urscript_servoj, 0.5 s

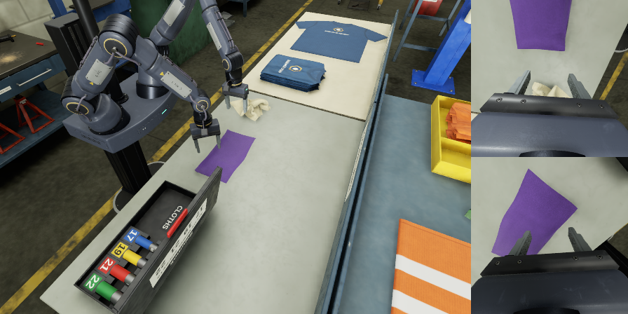R joints -27 53 -6 98 -29 36 96, 470 -30 94, 8 -2 -100, -76 -65 -5, 76. L joints 6 36 3 106 -36 37 -66, 470 231 123, 9 -1 -100, -100 0 -9, 77. Torso joints 577. Base. Camera 926 -667 855, -32 61 -73, 89 45 -1
servoj([-0.4662, 0.9282, -0.1005, 1.7106, -0.5052, 0.6337, 1.6775]) # right
rq_move(79) # right
servoj([0.0996, 0.6209, 0.0483, 1.8579, -0.6196, 0.6435, -1.1462]) # left
rq_move(76) # left
set_torso([0.577])
set_base([0.000, 0.000, 0.0000])

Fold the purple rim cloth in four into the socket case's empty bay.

servoj([-0.4103, 0.9963, 0.0300, 1.5713, -0.5486, 0.7555, 1.3514]) # right
rq_move(58) # right
servoj([0.2113, 0.6069, 0.1189, 1.7580, -0.5284, 0.7433, -1.3083]) # left
rq_move(58) # left
set_base([0.000, 0.000, -0.0003])
